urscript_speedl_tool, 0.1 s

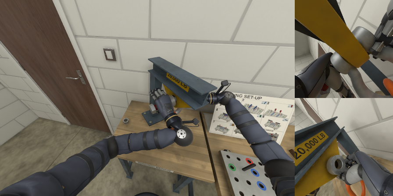R 176 354 388, -87 25 -42, -43 0 90, 18, tips 15 31 124, 20 64 125, 3 63 125, -13 64 121, -27 63 110. L 53 347 396, -41 48 77, 9 87 -49, 92, tips 10 18 120, 21 -89 125, 4 -90 125, -13 -90 122, -27 -91 108. Base. Camera 646, 0 64 77, 100 0 0

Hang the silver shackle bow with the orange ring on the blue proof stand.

speedl(in_tool([0.000, 0.000, 0.000, 0.00, 0.00, 0.00]), a=5) # right
rq_move(248) # right
set_thumb([0.000, 0.000, 0.000]) # right
set_index([0.000, 0.000, 0.000]) # right
set_middle([0.000, 0.000, 0.000]) # right
set_ring([0.000, 0.000, 0.000]) # right
set_little([0.000, 0.000, 0.000]) # right
speedl(in_tool([-0.008, 0.007, -0.055, 0.14, 0.36, 0.03]), a=5) # left
rq_move(13) # left
set_thumb([0.002, -0.023, 0.007]) # left
set_index([0.000, 0.000, 0.000]) # left
set_middle([0.000, 0.000, 0.000]) # left
set_ring([0.000, -0.011, -0.002]) # left
set_little([0.000, 0.000, 0.000]) # left
set_base([0.000, 0.000, 0.00])
